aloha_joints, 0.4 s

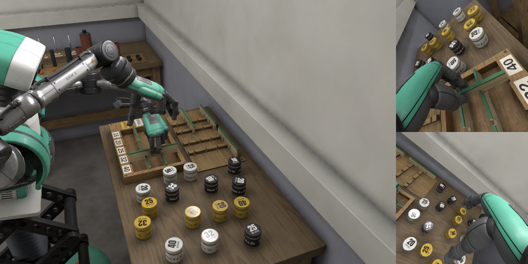R joints 11 127 35 118 114 -71 46, 429 -222 1189, 0 0 -100, 100 0 0, 96, tips 15 -12 123, 24 105 124, 6 106 125, -10 40 67, -22 39 60. L joints 83 38 -71 105 93 -65 -22, 466 -7 931, 0 -3 -100, -12 99 -3, 1, tips 15 -39 125, 25 -53 126, 7 -56 125, -10 -43 56, -22 -42 50. Torso joints 211. Base. Camera 280 -1004 1642, 29 80 -54, 94 -34 -1
[1.450, 0.664, -1.243, 1.824, 1.623, -1.136, -0.376, 0.01, 0.015, -0.039, 0.125, 0.025, -0.053, 0.126, 0.007, -0.056, 0.125, -0.010, -0.043, 0.056, -0.022, -0.042, 0.050, 0.191, 2.222, 0.608, 2.057, 1.990, -1.239, 0.799, 1.00, 0.015, -0.012, 0.123, 0.024, 0.105, 0.124, 0.006, 0.106, 0.125, -0.010, 0.040, 0.067, -0.022, 0.039, 0.060, 0.211, 0.000, 0.000, 0.000]

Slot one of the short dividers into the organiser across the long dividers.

[1.431, 0.665, -1.250, 1.823, 1.608, -1.121, -0.385, 0.00, 0.018, -0.054, 0.120, 0.022, -0.044, 0.123, 0.006, -0.050, 0.122, -0.010, -0.043, 0.056, -0.022, -0.042, 0.050, 0.192, 2.222, 0.608, 2.057, 1.990, -1.239, 0.799, 1.00, 0.015, -0.012, 0.123, 0.024, 0.106, 0.124, 0.005, 0.106, 0.125, -0.010, 0.040, 0.067, -0.021, 0.039, 0.060, 0.211, 0.000, 0.000, 0.000]
